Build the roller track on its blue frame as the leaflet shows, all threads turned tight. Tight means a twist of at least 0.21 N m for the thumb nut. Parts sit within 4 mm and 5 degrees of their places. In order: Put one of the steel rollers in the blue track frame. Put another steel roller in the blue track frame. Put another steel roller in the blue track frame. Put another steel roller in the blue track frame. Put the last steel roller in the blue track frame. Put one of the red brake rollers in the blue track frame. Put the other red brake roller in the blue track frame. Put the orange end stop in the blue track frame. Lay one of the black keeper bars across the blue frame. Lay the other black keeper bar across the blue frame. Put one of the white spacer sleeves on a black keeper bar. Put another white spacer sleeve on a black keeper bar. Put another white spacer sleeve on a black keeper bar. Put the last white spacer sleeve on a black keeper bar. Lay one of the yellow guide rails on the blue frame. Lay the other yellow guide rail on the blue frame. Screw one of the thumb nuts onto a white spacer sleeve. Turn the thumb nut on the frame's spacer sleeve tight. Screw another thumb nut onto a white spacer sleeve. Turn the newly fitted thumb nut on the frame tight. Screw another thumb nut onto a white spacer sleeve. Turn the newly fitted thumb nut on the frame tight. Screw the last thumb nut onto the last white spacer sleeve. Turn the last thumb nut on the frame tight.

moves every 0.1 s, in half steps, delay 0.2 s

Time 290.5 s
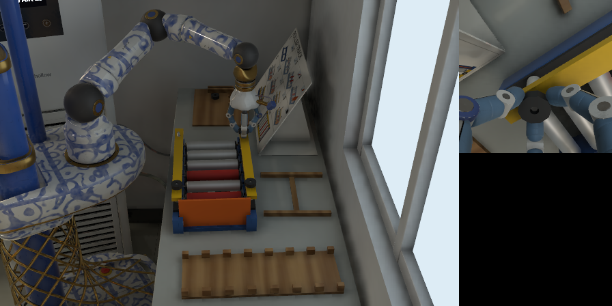C534 R511736625501600500413501451026t500479646i518510646m481510647e443670670

R497502499500498500500t500502499i497499499m503498499
R497502499500494500500t500499500i501500500m499500500
R499502498500482500500t500499500i501501500m499501500
R499502498500468500500t500499500i501501500m499502500
R500500500500438500500t500498500i502502500m498502500e499488494
R498500501500410500500t500496500i505503500m496503500
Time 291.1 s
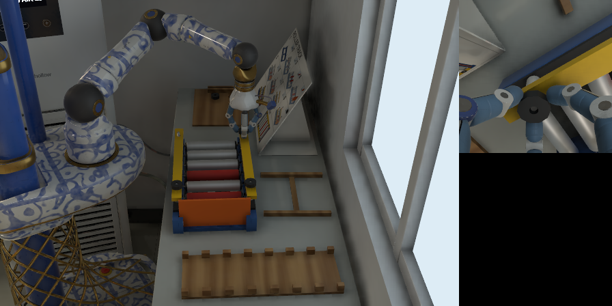C534 R511736625501600500417501444029t500477647i519510646m480511647e443669670

R498500501500396500500t500496499e496474489
R500498500501394502500
R497500502501392502500t500500499e496468484
R489498504501390502500t500502499
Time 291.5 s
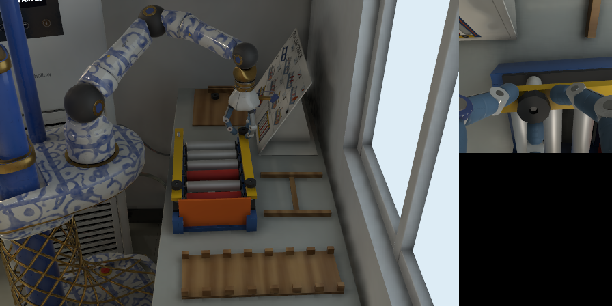C534 R512736625501600499466500406040t500470647i523513646m476513647e442664667

R479498503501388502500t500503499m503499499e490466483
R478498499500386504500t500505498i495497498m515499496e491466480
R485498495501386502500t500510497i487493495m526497493e493464476
R503500498500388500500t500515494i481489491m528492489e496464472
